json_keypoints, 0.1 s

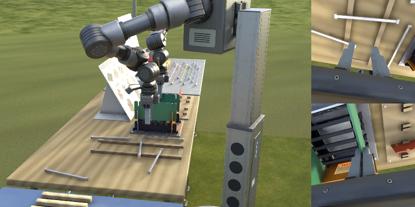R 361 -45 146, 0 0 -100, 35 -94 0, 2. L 226 300 146, 0 0 -100, 35 -94 0, 33. Base. Camera -553 1608 708, 47 -83 -31, -87 -50 1
{"right": {"points": [360.9, -45.0, 266.0, 357.2, -34.7, 146.0, 365.0, -55.7, 146.1]}, "left": {"points": [225.8, 299.9, 266.5, 235.1, 274.9, 146.5, 216.5, 324.7, 146.4]}, "base": [0.0, 0.0, 0.000]}

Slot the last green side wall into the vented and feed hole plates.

{"right": {"points": [360.2, -45.4, 265.9, 353.6, -27.6, 145.9, 367.2, -63.5, 146.0]}}
